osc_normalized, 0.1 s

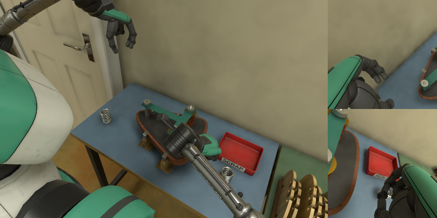R 433 -223 934, 4 -3 -100, 92 -39 5, 3, tips 17 35 106, 18 61 108, 6 46 63, -10 43 55, -22 42 50. L 502 123 1196, 1 0 -100, -98 20 0, 40, tips 15 -20 124, 24 -74 125, 6 -75 125, -10 -40 66, -22 -39 59. Base. Camera 36 -315 1514, 63 37 -69, 53 -85 2

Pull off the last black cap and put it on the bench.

[-0.021, -0.076, -0.071, 0.004, -0.003, -0.118, 1.00, 0.000, 0.000, 0.000, 0.000, 0.000, 0.000, 0.000, 0.000, 0.000, 0.000, 0.000, 0.000, 0.000, 0.000, 0.000, 0.000, 0.000, 0.000, 0.000, 0.000, 0.000, 0.16, 0.000, 0.000, 0.000, 0.000, 0.000, 0.000, 0.000, 0.000, 0.000, 0.000, 0.000, 0.000, 0.000, 0.000, 0.000, 0.000, 0.000, 0.000]
